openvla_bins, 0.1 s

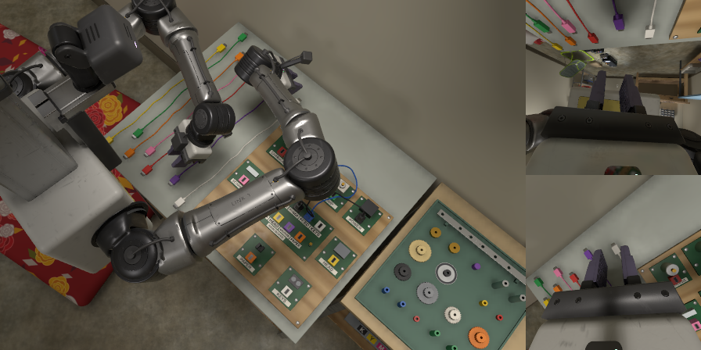R 79 -247 1209, 57 6 82, 35 88 -31, 25. L -212 -44 1128, -59 47 66, 35 88 -32, 25. Base. Camera 1185, 1 -35 -94

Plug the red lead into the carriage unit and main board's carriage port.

117 117 139 133 134 115 67 117 129 135 123 115 121 67 128 128 128
